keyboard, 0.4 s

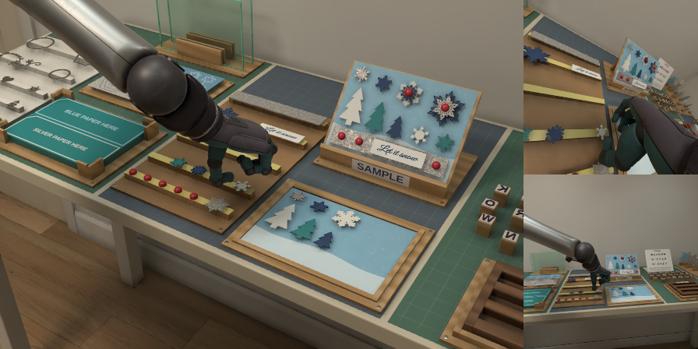R -38 611 846, 4 100 2, 89 -5 45, 17, tips 17 24 106, 17 70 107, 6 43 74, -10 40 66, -21 40 59. Base. Camera 644, -1 58 81, 100 2 0

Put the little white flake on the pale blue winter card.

> f12
